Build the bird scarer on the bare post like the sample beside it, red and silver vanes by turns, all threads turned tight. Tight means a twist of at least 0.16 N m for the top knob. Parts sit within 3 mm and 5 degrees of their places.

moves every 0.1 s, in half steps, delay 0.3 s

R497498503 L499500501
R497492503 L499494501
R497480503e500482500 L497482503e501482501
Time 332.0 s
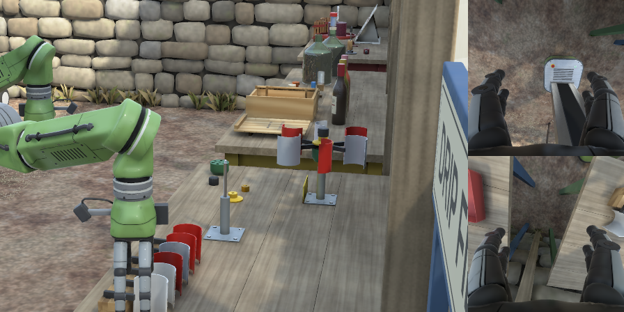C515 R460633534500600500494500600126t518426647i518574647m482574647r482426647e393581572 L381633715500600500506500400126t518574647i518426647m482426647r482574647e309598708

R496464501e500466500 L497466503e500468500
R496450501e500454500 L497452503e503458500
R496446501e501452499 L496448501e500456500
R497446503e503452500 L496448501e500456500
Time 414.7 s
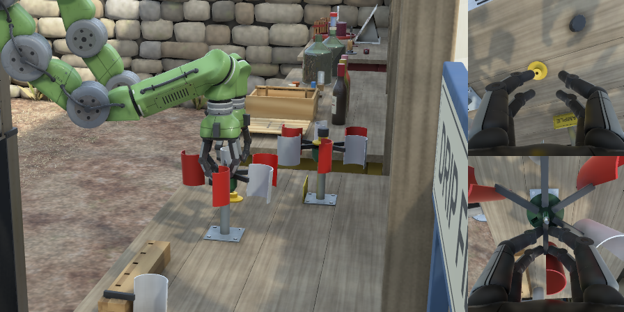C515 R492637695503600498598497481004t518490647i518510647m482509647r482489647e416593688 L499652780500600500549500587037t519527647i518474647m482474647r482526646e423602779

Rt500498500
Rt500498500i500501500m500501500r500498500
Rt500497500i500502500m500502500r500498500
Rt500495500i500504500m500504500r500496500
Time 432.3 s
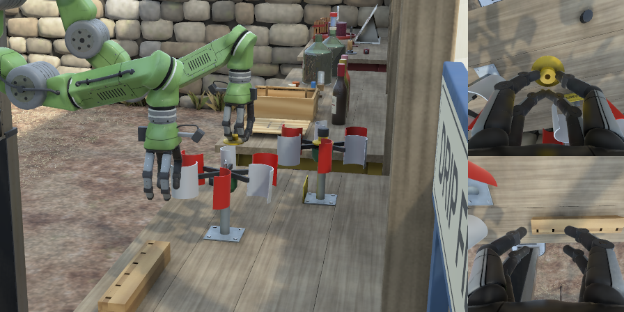C515 R461632653500600500481500402060t518462647i518538647m482538647r482462647e388580676 L503628765500600500541500591019t519520647i518485647m482495647r482505647e431594774

L492470399500454500500
L491484395499452501500e511476456
L491492395499450501500e511480454
L489498394499450499500e512484452
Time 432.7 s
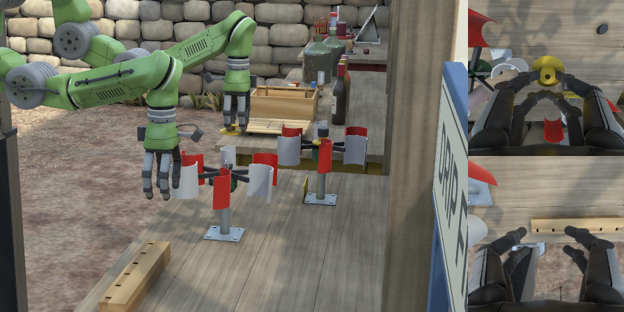C515 R461632653500600500481500402060t518462647i518538647m482538647r482462647e388580676 L501619747500600500512500599019t519520647i518485647m482495647r482505647e432584766

L488500395499450499500e509484452
L489498399499450499500e512482452
Re503500500 L490502406497452500500e514490454
L493514432497460500500
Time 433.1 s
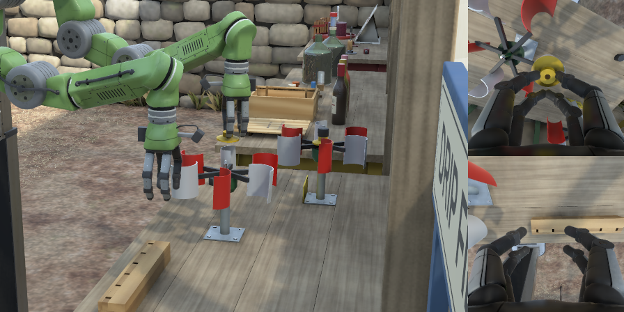C515 R461632653500600500481500402060t518462647i518538647m482538647r482462647e387580676 L499619723499600500476499597019t519520647i518485647m482495647r482505647e434580756

L495526466499468499500
L499524490499480499500
hold
hold
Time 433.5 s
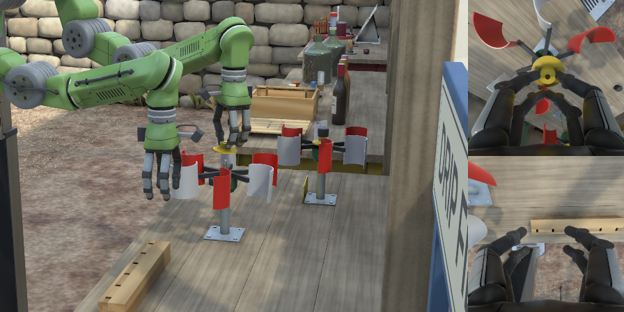C515 R461632653500600500481500402060t518462647i518538647m482538647r482462647e387580676 L498622708499600500448499586019t519520647i518485647m482495647r482505647e436580749

hold
hold
hold
L497502500500500497500t500483493i500525488m500524486r500476486
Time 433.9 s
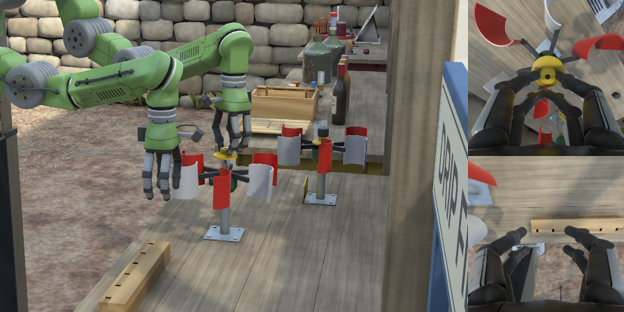C515 R461632653500600500481500402060t518462647i518538647m482538647r482462647e387580676 L498623708499600499445500584019t519520647i518485647m482495647r482505647e436581749

L497506500497500494500t500485494i500523489m500522488r500478488
L497512500t499486495i500521490m500520489r500480489
L499516501t499487495i500520491m500519490r500481490
L499520501
L499522501t500488496i500519492m500518491r500482491
